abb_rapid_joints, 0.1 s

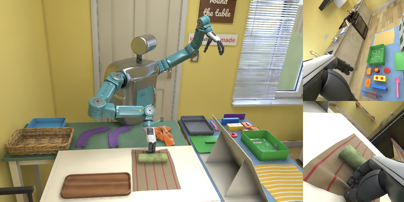R joints 72 68 -80 122 39 -92 103, 457 -368 15, 0 1 -100, 67 -74 -1, 6, tips 15 36 125, 21 60 125, 4 53 126. L joints 131 47 -62 79 83 -115 31, 466 323 476, 0 0 -100, -100 0 0, 96, tips 15 12 123, 21 -106 124, 4 -106 125. Torso joints 303. Base. Camera 1085 -1304 780, -52 76 -38, 81 58 5
T_ROB_R: MoveAbsJ [71.9,68.3,-79.5,122.5,39.3,-91.9,103.3], vmax, fine, tool0;
T_ROB_R: g_MoveTo 5.9;
T_ROB_R: Set_thumb [14.6,35.7,125.0];
T_ROB_R: Set_index [21.4,59.9,125.1];
T_ROB_R: Set_middle [3.9,53.2,125.7];
T_ROB_L: MoveAbsJ [131.3,46.6,-61.7,79.5,82.7,-115.2,30.8], vmax, fine, tool0;
T_ROB_L: g_MoveTo 96.0;
T_ROB_L: Set_thumb [15.1,12.0,123.1];
T_ROB_L: Set_index [21.2,-105.6,124.2];
T_ROB_L: Set_middle [4.1,-106.2,125.3];
Set_torso [303.5];
Set_base [0.0,0.0,0.0];

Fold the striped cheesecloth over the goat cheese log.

T_ROB_R: MoveAbsJ [71.4,68.3,-79.8,121.6,38.9,-91.0,103.0], vmax, fine, tool0;
T_ROB_R: g_MoveTo 0.0;
T_ROB_R: Set_thumb [14.6,42.7,124.0];
T_ROB_R: Set_index [21.4,60.0,125.1];
T_ROB_R: Set_middle [3.9,47.2,124.7];
T_ROB_L: MoveAbsJ [131.3,46.4,-61.8,79.2,82.6,-115.1,30.7], vmax, fine, tool0;
Set_base [-0.1,-0.1,0.0];
